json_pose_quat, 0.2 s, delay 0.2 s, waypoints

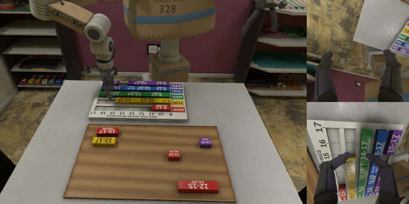R 234 -370 59, -13 6 -99, -92 36 15, 39, tips 0 -28 146, 0 28 146. L 338 241 292, 0 0 -100, 0 -100 0, 126, tips 0 75 146, 0 -74 147. Base. Camera 1062 -472 661, -73 26 -63, 33 94 0
{"right": {"position": [0.234, -0.370, 0.059], "rotation": [0.039, 0.562, -0.824, -0.062], "gripper": 0.039, "thumb": [0.000, -0.028, 0.146], "index": [0.000, 0.028, 0.146]}, "left": {"position": [0.338, 0.241, 0.292], "rotation": [0.000, -1.000, 0.000, 0.001], "gripper": 0.126, "thumb": [0.000, 0.075, 0.146], "index": [0.000, -0.074, 0.147]}, "base": [0.000, 0.000, 0.000]}

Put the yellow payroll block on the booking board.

{"right": {"position": [0.320, -0.398, 0.064], "rotation": [0.045, 0.567, -0.820, -0.065], "gripper": 0.038, "thumb": [0.000, -0.027, 0.146], "index": [0.000, 0.029, 0.147]}, "left": {"position": [0.339, 0.241, 0.292]}, "base": [0.000, 0.000, -0.002]}
